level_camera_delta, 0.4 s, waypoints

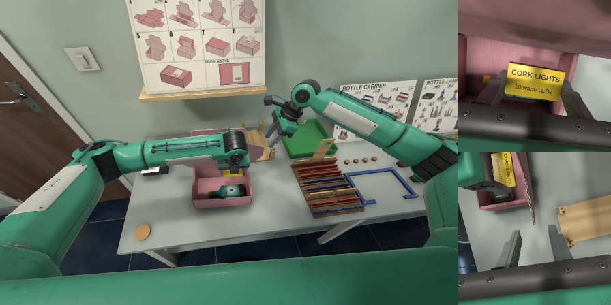R 155 485 467, -36 93 -3, -8 0 100, 41. L 14 592 398, -1 97 22, 100 -1 8, 77. Base. Head -4 50. Camera 1440, 0 77 64, 100 0 0

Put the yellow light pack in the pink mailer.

R501500500500500500501 L496567513500500500490 B500501500
